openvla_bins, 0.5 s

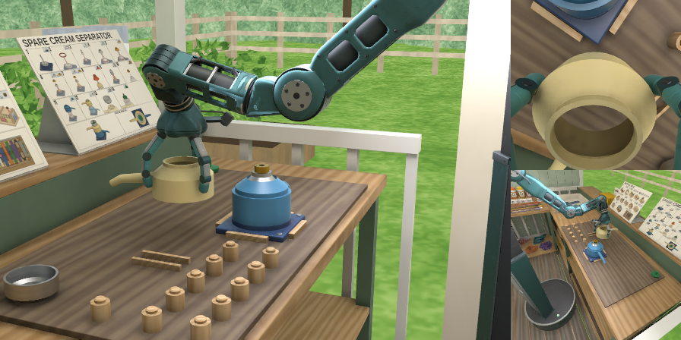R -146 18 1325, -1 97 25, -30 24 -92, 118, tips 0 -70 153, 57 33 152, -58 34 153. Base. Camera 491, 0 -97 -26

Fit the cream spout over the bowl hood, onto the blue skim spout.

192 81 136 128 36 103 179 128 128 128 128 128 128 128 128 128 128 128 128
